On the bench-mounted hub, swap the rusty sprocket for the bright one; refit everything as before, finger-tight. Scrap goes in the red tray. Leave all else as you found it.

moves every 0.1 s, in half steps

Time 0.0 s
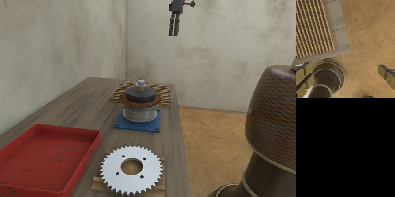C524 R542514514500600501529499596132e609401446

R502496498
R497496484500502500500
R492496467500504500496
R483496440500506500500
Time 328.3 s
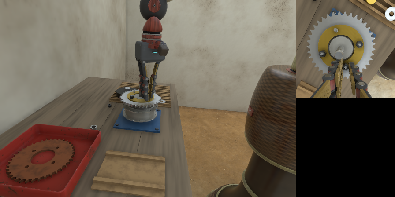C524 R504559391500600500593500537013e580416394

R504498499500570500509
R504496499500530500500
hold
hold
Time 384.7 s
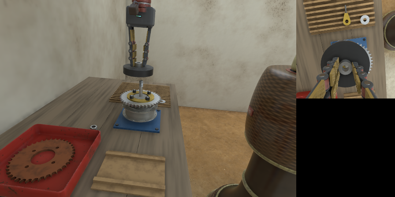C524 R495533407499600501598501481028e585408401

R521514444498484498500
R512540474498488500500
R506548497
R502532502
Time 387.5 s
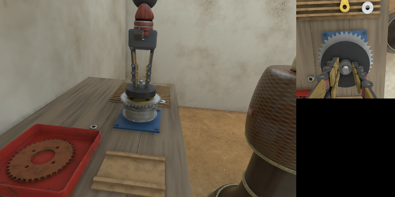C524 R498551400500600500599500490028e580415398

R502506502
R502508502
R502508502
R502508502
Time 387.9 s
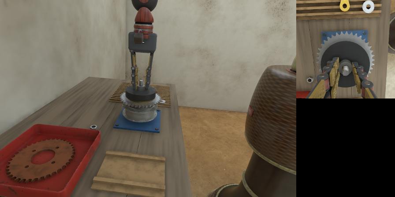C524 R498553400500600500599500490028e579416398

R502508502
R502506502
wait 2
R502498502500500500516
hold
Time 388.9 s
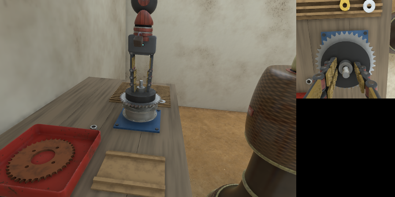C524 R497555400500600500599500490043e578417398

hold
hold
hold
hold
R502480502
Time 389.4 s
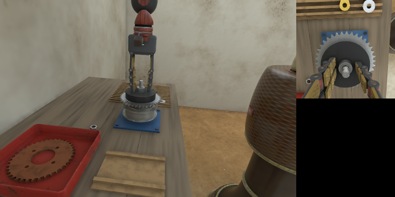C524 R498555400500600500599500490044e578417398

R502458502
R502428502
R505418507
R508434533500502500500
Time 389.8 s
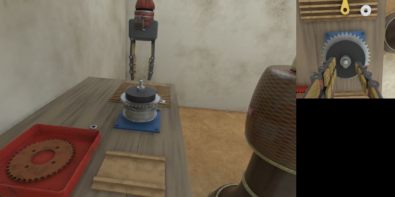C524 R498542400500600500599500490044e583411398

R511470565
R513514587500502500500
R512542593500502500503
R516558591500502500500
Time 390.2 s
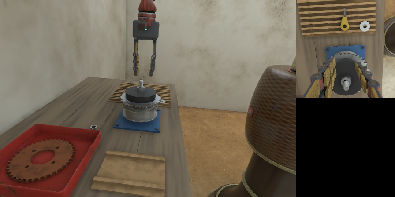C524 R500546417500600500599500488044e583411405

R516560591500502500500
R516558589
R515562587502502500500
R513574573502502502500
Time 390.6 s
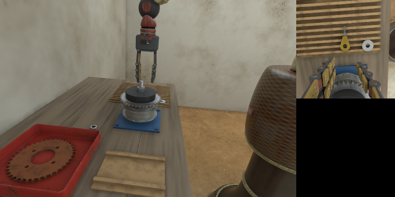C524 R502558435500600499599499487047e579418415

R512586555
R508582531500502502500
R504568513
R502550502
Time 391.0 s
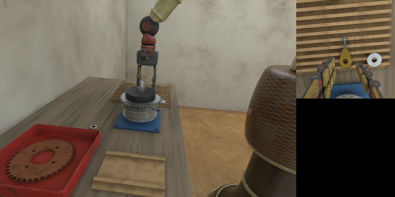C524 R503574441500600499599500486047e574428421

R504536499
R504518499
hold
hold
hold
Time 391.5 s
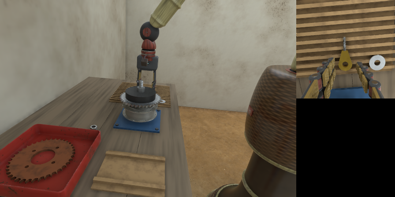C524 R503578440500600500599500486047e572431421

hold
R502504502500502500500
R500510502
R502514502502502500500
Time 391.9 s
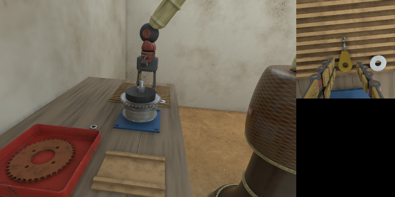C524 R503580441500600500599500485047e572432421

R502512502
R504508501
R502504502
hold
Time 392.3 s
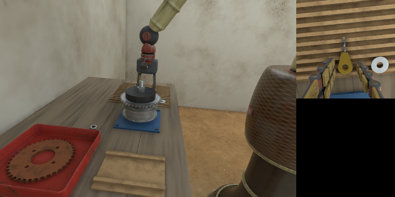C524 R503582441500600501599500484047e571434421

hold
R502496500500500500478
hold
hold
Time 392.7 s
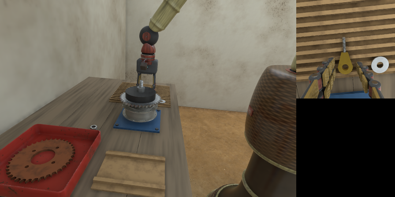C524 R503582440500600501599500484047e570434421

hold
hold
hold
hold
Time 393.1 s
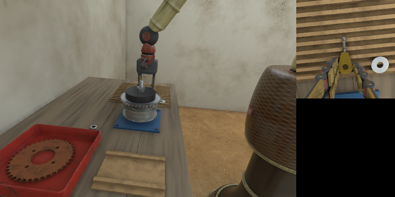C524 R503582440500600501599500484032e570434421

hold
hold
hold
R502482502
R502464502
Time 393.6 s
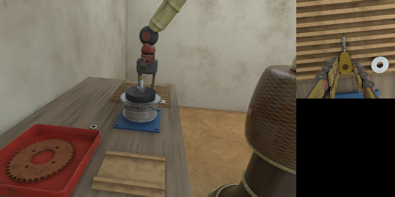C524 R503582440500600501599500484032e571434421

R500436502
R504418501
R502400500
R501392496
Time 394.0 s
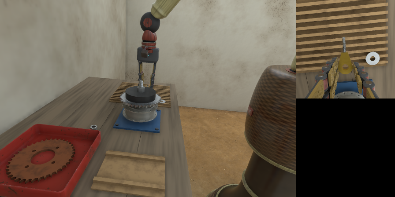C524 R503567441499600501599501484032e576424419

R498394478498498498500
R494402456
R491424428
R490442408
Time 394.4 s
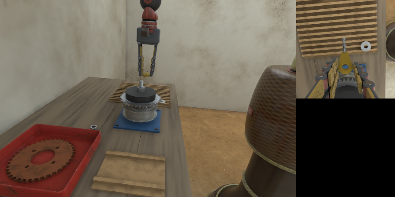C524 R502548433500600500599500485032e583413414

R488454399
R488456397500498500500
R490458398
R491464404
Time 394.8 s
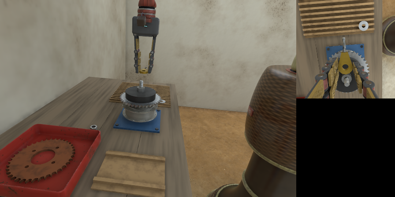C524 R499540412500600501599500486032e585409403

R493486424
R495510448
R499526474
R501524492
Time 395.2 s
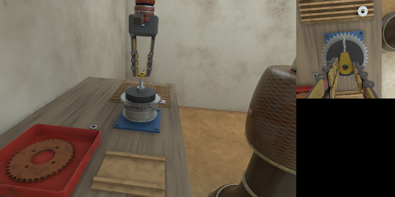C524 R498541400500600501599500486032e583410398

R502514502
hold
hold
hold
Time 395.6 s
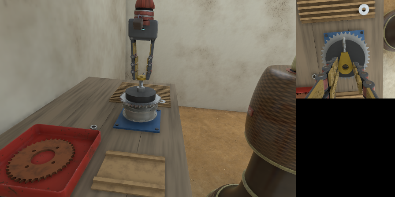C524 R498543400500600500599500486032e583411398

hold
hold
R502498502
R502502502
R502506502
